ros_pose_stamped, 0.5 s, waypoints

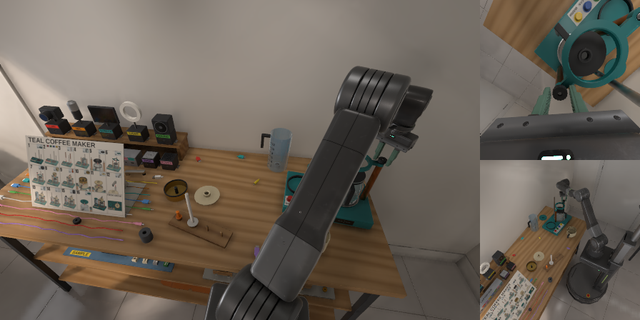R 609 -394 259, 0 1 -100, 72 69 0, 35. Base. Camera -84 11 780, 76 12 -64, 15 -99 0
pose: {position: {x: 0.6087, y: -0.3941, z: 0.2595}, orientation: {x: -0.391, y: -0.920, z: -0.003, w: 0.003}}
gripper: {position: 0.0346}
base: {forward: 0.0000, left: 0.0000, turn_left: 0.000}

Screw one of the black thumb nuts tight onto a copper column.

pose: {position: {x: 0.6087, y: -0.3945, z: 0.2592}, orientation: {x: -0.385, y: -0.923, z: -0.003, w: 0.004}}
gripper: {position: 0.0000}
base: {forward: 0.0000, left: 0.0001, turn_left: 0.000}
